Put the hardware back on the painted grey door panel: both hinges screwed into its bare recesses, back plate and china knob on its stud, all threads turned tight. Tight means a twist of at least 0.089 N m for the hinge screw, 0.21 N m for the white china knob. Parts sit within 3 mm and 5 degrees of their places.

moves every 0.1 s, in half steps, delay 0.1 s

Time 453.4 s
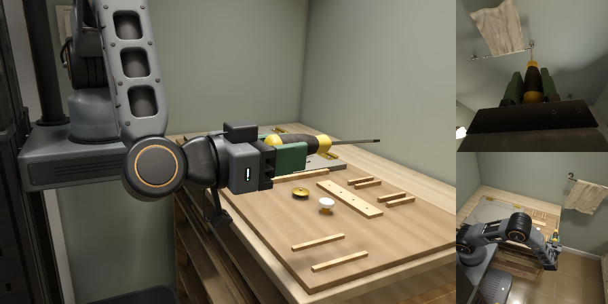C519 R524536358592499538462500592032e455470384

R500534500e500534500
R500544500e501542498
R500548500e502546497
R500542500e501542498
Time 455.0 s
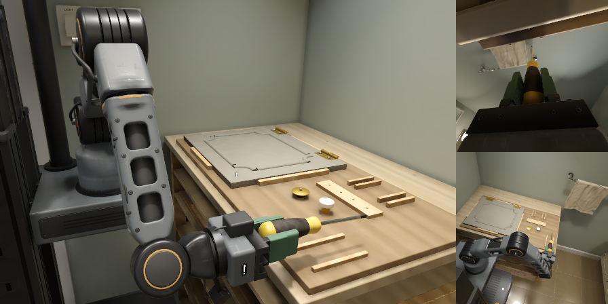C519 R524571358592499538462500592032e456505384

R500540500e500540500
R500534500e499536502
R500524500e497530505
R500512500e497516505
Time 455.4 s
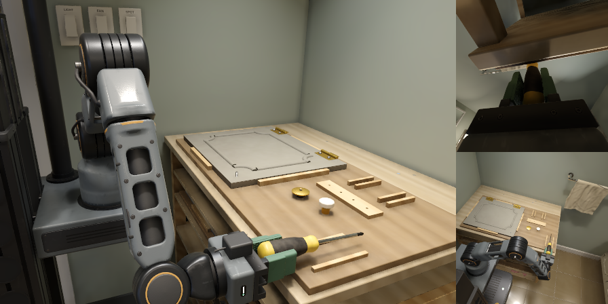C519 R524579358592499538462500592032e455513384

hold
hold
hold
hold
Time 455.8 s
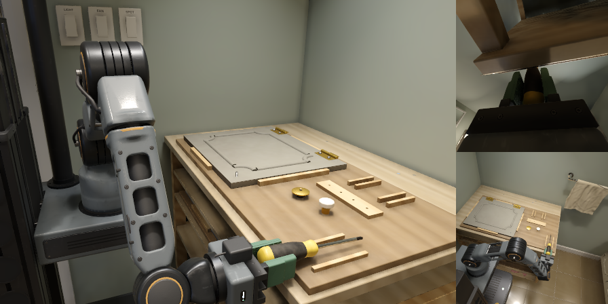C519 R524580358592499538462500592032e455514385

hold
R502504501
R502508501
R502510501
R500510500
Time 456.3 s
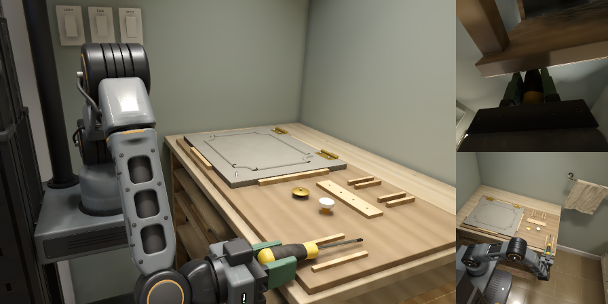C519 R525581358592499538462500592032e456515384

R500506500
hold
hold
R500500500500500500500
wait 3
R500500500500500500513
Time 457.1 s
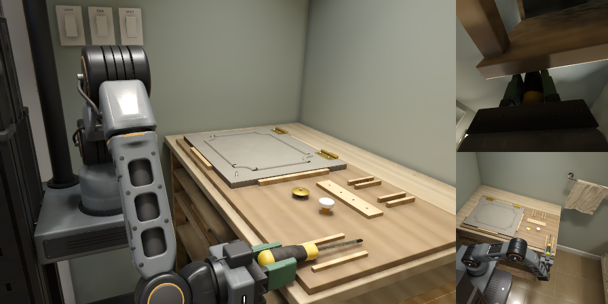C519 R525582358592499539461500592032e456515384

hold
hold
hold
hold
hold
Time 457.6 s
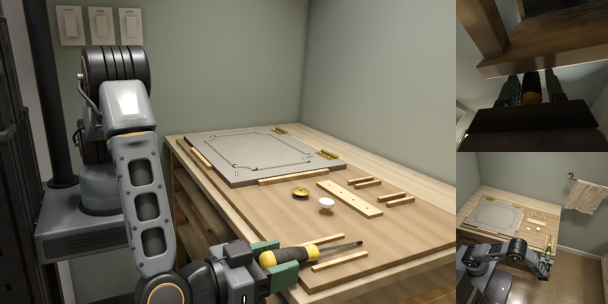C519 R525582358592499538462500592045e456515384

hold
hold
R500496500498500503500
R502490501496500510500
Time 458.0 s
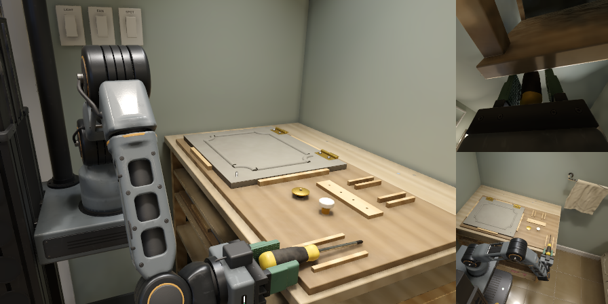C519 R525581358592500538462500592045e456514384

R504484500493500519500
R506482499489500526500
R507486500485498536500
R509490501483496543500
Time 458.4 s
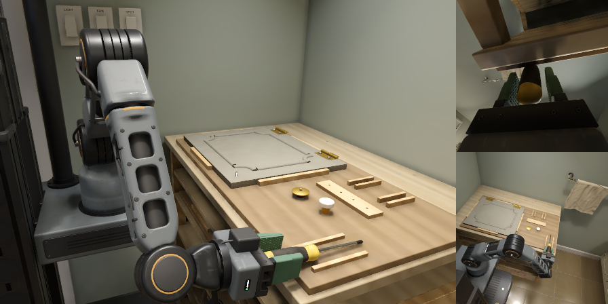C519 R526578358590521538461500592045e454507390

R510494504481498547500
R510500504481498547500
R511504505481498547500
R512506503479498546500
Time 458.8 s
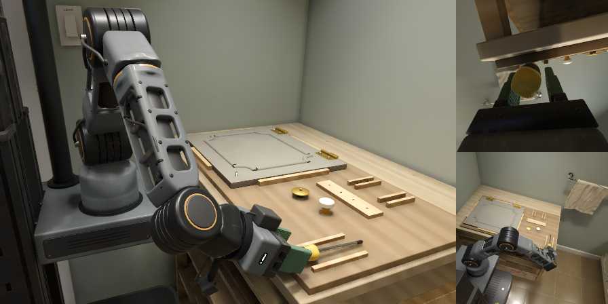C519 R528578359576556534460499592045e454500399

R511504505480500544500
R510504504481500542500
R508502502484500534500
R506502501487500525500
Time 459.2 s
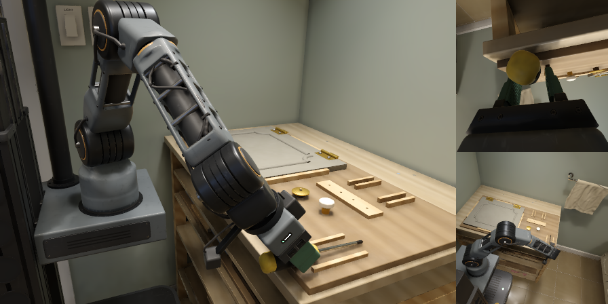C519 R531578359555580524460500592045e456498404

R502502501493500515500
R500500500
R500500500500500500500
hold
R500500500500500500460
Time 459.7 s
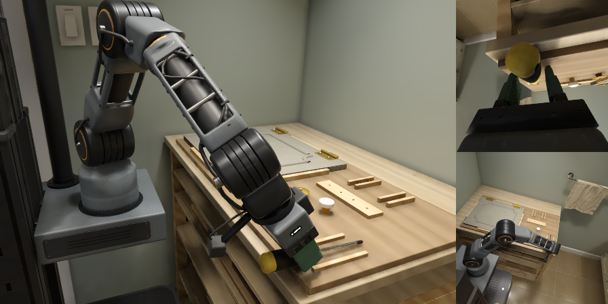C519 R531579360550584522460500592045e457497405

R499500502500500500460
R499500502500500500460
R500500500500500500460
R501500498500500500467
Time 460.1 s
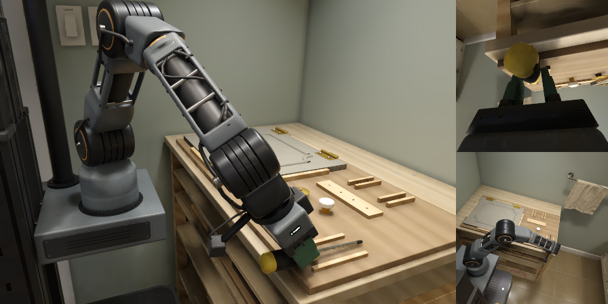C519 R531579360550584522460500592032e457497405

hold
R500500500
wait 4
R507498504
R517496510
R534496516
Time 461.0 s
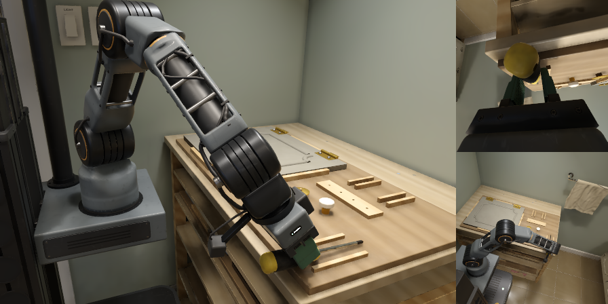C519 R532578360550584522460500592032e458498406

R546498521
R555500525
R557500526500502500500
R555498525
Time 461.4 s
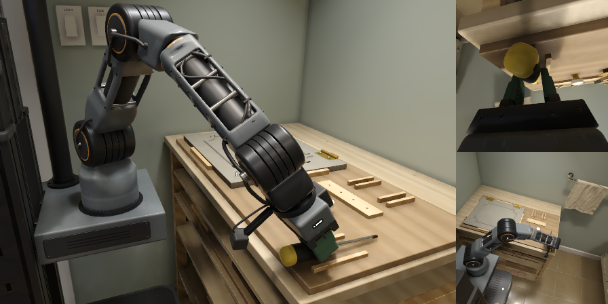C519 R542578365550584522461500592032e463500407

R549500523
R536502518
R521504511501502498500
hold
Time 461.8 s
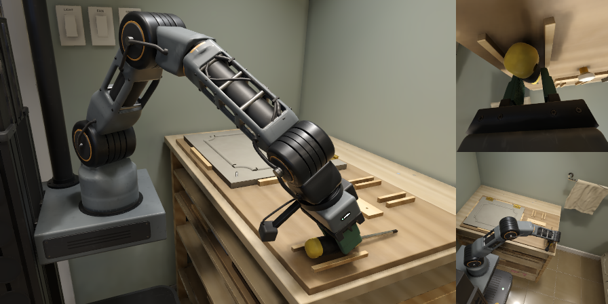C519 R552578369550584521461500592032e468502408

hold
hold
R500502500500500500514
hold
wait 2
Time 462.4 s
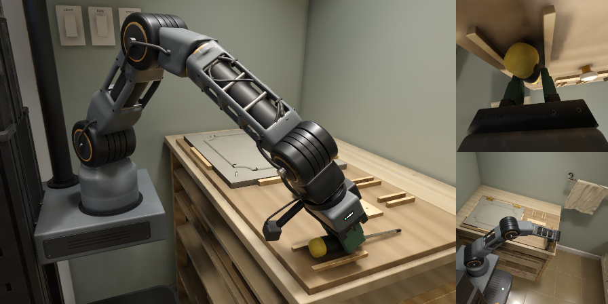C519 R552579370550584521462500592036e468502408

hold
hold
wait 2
R500478500498500499508
R502458501498496499500
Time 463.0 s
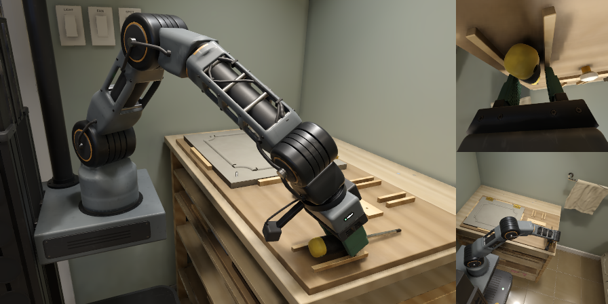C519 R552578370550584521462500592046e467502408

R499450509491488499500
R498454518482476496500
R497464531469458493500
R495478542460444492500
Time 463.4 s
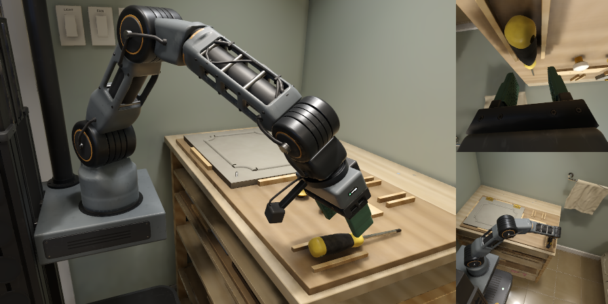C519 R552568372550585519450511586054e464497413

R494492548453434492500
R492496551449426492500
R493500554449424492500
R494500552450424493500
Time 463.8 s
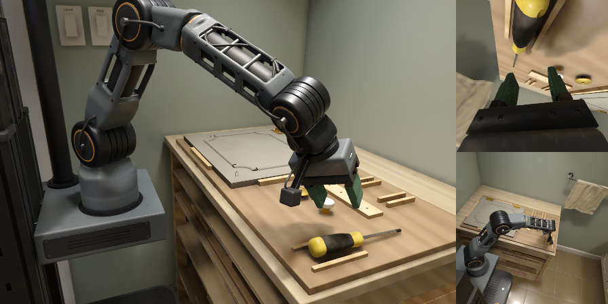C519 R551566383547587512418539541054e460492420

R494500552449422495500
R494498552448422496500
R493498554449422499500
R494498552451422500500
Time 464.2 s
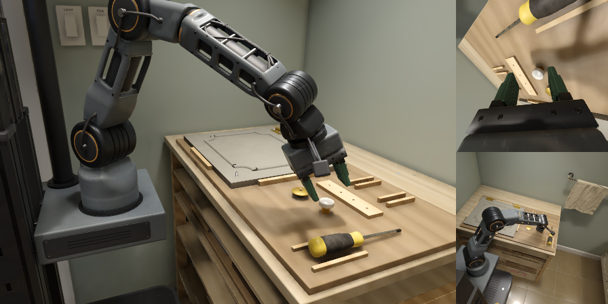C519 R549566395545589504415545472054e456489427

R494500552451422500500
R493500554452422501500
R494500552456426503500
R496502549457432504500
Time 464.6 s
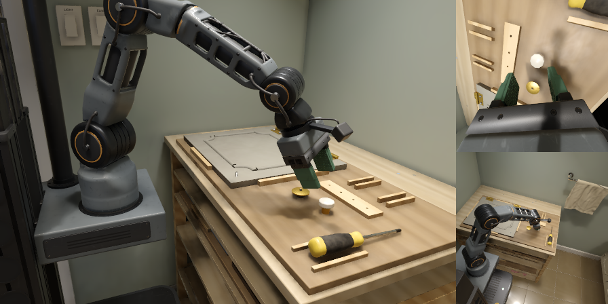C519 R548566407545589496449522417054e452486433

R496508545467448503500
R495512542480466502500
R496514533490482501500
R496512521496494500500
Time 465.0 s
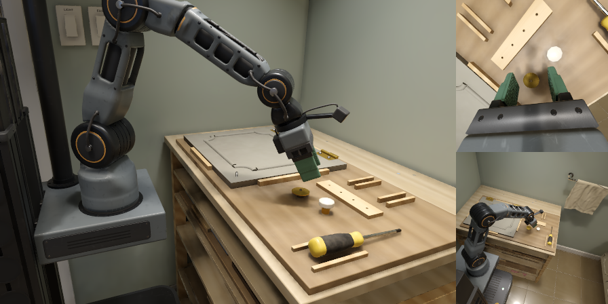C519 R547568416545589492481501402054e451486436

R498508511
hold
hold
hold
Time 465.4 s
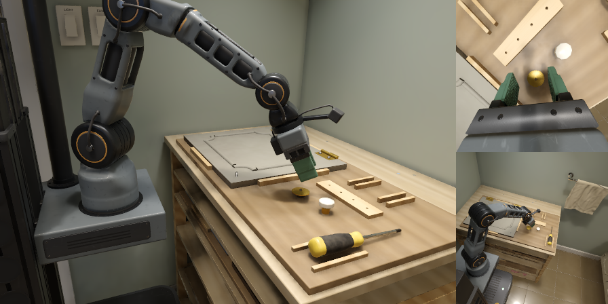C519 R547569418545589492482500402054e451486436

hold
R500514500
R499530497
R499538497
R498538499
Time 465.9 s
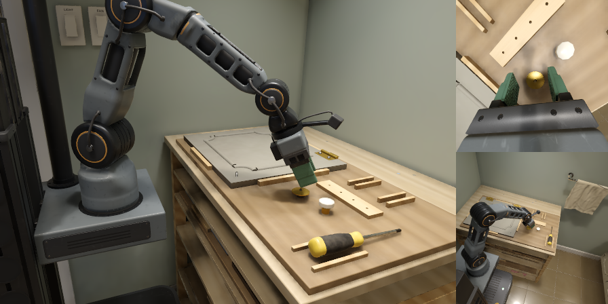C519 R547575418545589492481500402054e453486436

R500530500
R500518500
R500508500
hold
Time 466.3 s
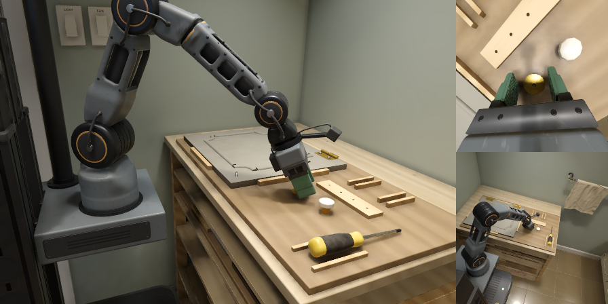C519 R546579418545589492481500402054e456487435

hold
R500500500500500500460
R500500500499500502460
R500500500499500502460
R500498500500500500460
R500498500500500500460
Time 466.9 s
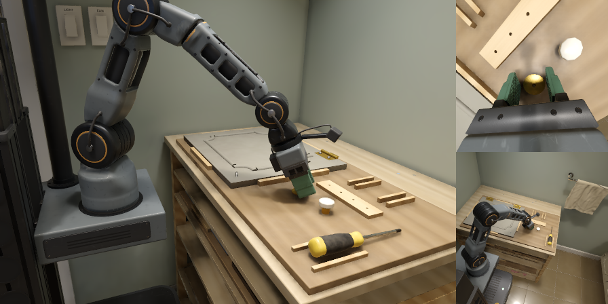C519 R547579418544589491481500402040e456487435

R500500500500500500490
R500500500500500500490
R500500500502500501490
hold
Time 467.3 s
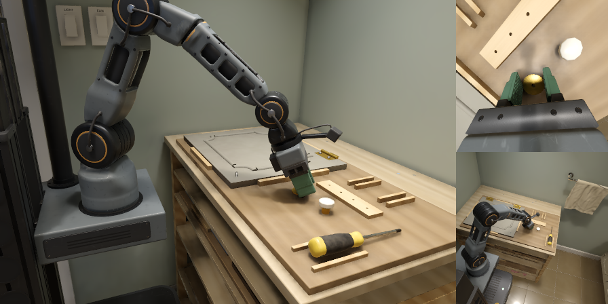C519 R547579418544589492481500402039e456488435

hold
hold
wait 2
R500492500
R497482501
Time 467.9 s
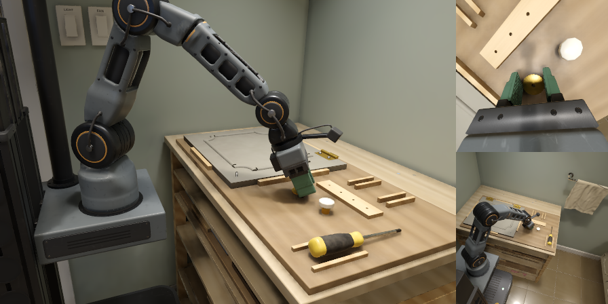C519 R547579418544589492481500402039e456487435

R489470507
R474464515500498500500
R453464527500494500500
R431472540500490500500
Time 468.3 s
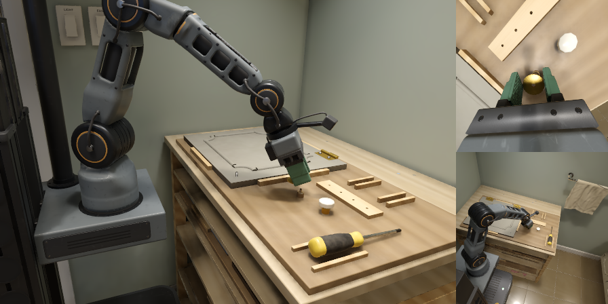C519 R541572421544589493483500401039e447484437

R411482549500488500500
R404490554500486500500
R410498551502488501500
R425502541501490503500
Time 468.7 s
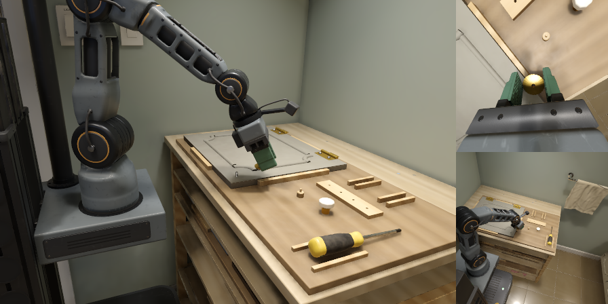C519 R521569432546589497493500400039e426481441

R449506530
R468506518500498500500
R485504509
hold
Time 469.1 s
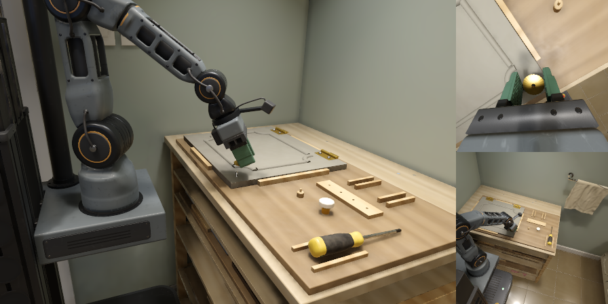C519 R513570437545589498495500400039e418482441

hold
hold
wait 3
R494510499
R489520498
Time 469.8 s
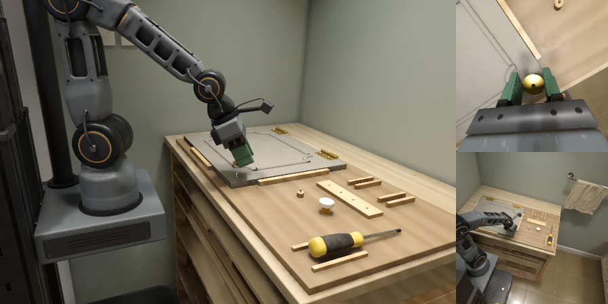C519 R513571437545589498495500400039e419482441

R488524497
R491524499
R494520499
R497518501
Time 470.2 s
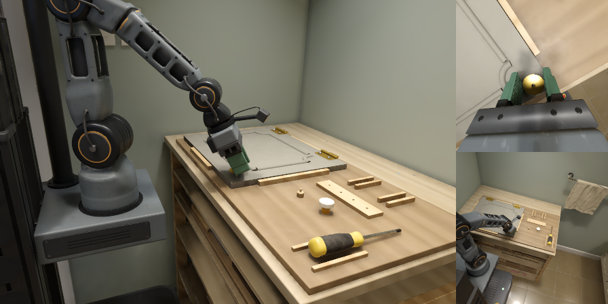C519 R511576437545589498495500400039e420482441

R500514500
R500510500
R500506500
hold
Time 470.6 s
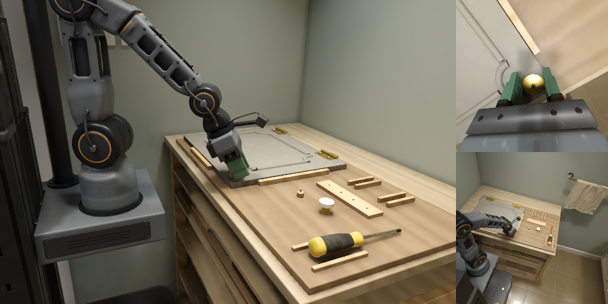C519 R511578437545589498495500400039e422481441

hold
R500500500500500500513
hold
hold
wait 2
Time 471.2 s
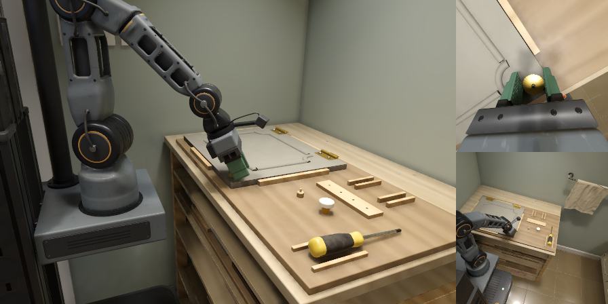C519 R511578437545589498495500400046e422481441

hold
hold
hold
R501482498500498500494
R505462496499496502500
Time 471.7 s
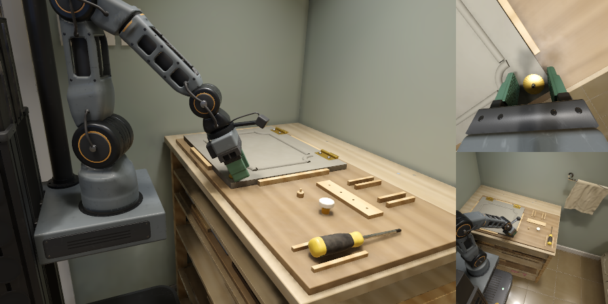C519 R511577436545589498496500400052e421482441

R515454488494486506500
R531458477487474510500
R548470459480458518500
R563482447475444525500
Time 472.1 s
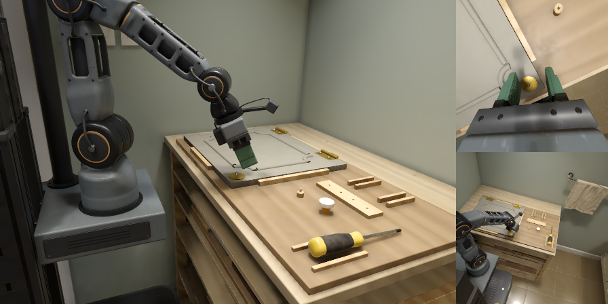C519 R517568431538592498516491402046e425481441

R572494441476434528500
R575498436479426527500
R579500433483420527500
R579500433488418528500
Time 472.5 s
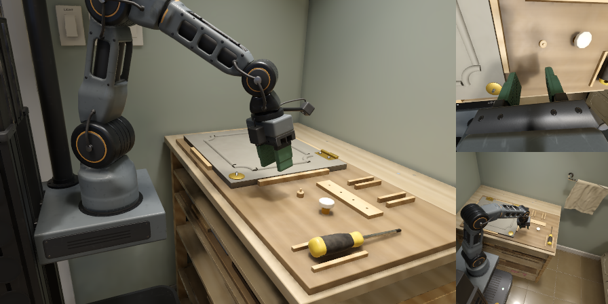C519 R533567417518598498567486427046e449485436

R573502439494424525500
R568504443496430521500
R559508454499446516500
R546512463501464510500
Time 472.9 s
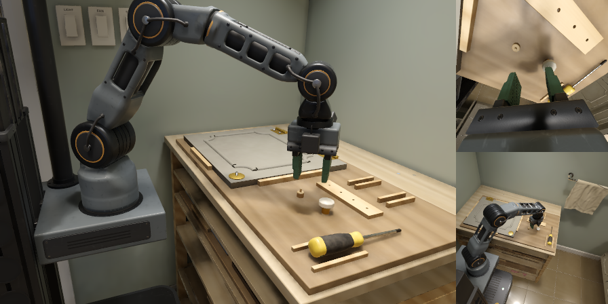C519 R548568405501600500595499470046e469496428

R532514475500482504500
R518512485
R509506494
hold
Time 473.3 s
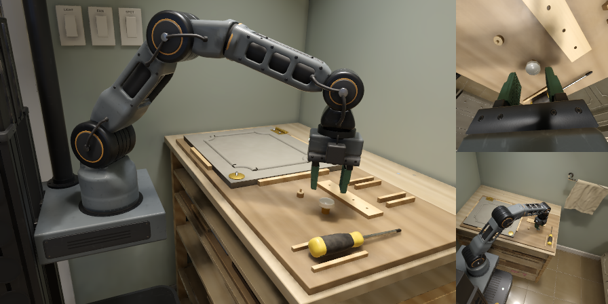C519 R552570401499600500598501478046e475500426

hold
hold
hold
R500516500
R500530500
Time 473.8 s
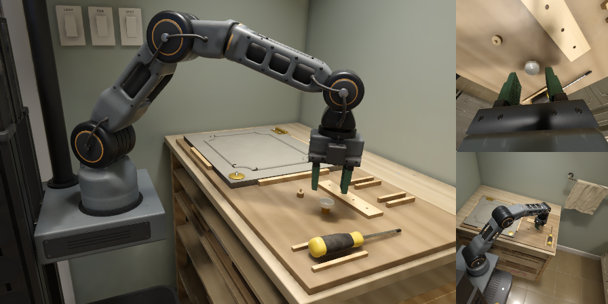C519 R552571401500600500597500478046e475501426

R499540497
R499540497
R500532500
R500520500
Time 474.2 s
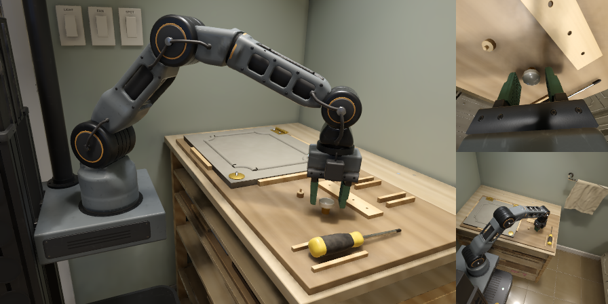C519 R553579401499600500597501478046e477502425

hold
hold
R499500502
hold
